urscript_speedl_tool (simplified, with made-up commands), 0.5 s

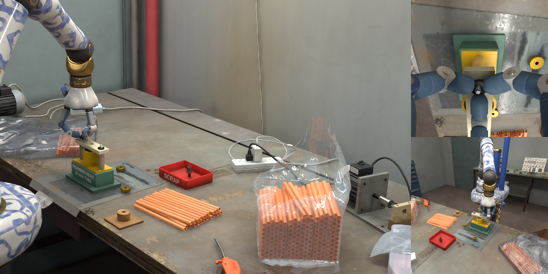R -330 599 1760, 0 100 0, 98 0 18, 12, tips 0 -15 132, 12 7 131, -12 7 131. Base. Camera 718, 1 32 95, 100 -2 0

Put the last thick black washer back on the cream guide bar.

speedl(in_tool([0.001, 0.000, 0.010, 0.00, 0.00, 0.00]), a=5)
rq_move(255)
set_thumb([0.000, -0.010, 0.006])
set_index([0.012, 0.006, 0.010])
set_middle([-0.013, 0.006, 0.010])
set_base([0.000, 0.000, 0.000])
